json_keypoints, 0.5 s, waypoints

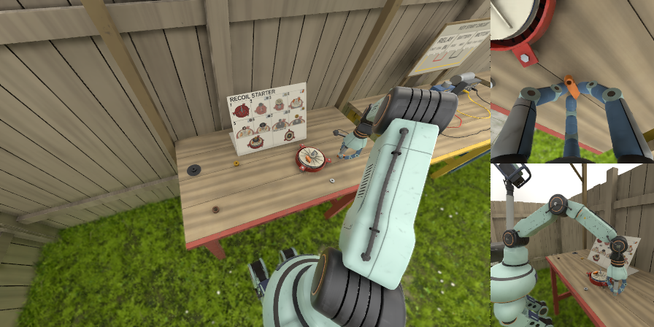R 389 -464 836, 1 0 -100, 17 -99 0, 16, tips 0 -16 145, 15 9 147, -13 5 145. Base. Camera 44 186 1492, 56 -19 -81, -32 -95 0
{"arm": {"points": [388.2, -463.4, 956.4, 386.1, -446.1, 836.3, 392.1, -481.5, 836.5], "thumb": [0.0, -15.8, 145.4], "index": [15.1, 9.3, 147.0], "middle": [-13.3, 5.5, 145.4]}, "base": [0.0, 0.0, 0.000]}

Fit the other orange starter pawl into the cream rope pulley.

{"arm": {"points": [401.9, -416.7, 1014.5, 402.5, -418.8, 894.1, 416.9, -433.8, 896.2], "thumb": [0.0, -13.2, 144.3], "index": [7.4, 3.9, 143.9], "middle": [-9.1, 7.9, 144.6]}}
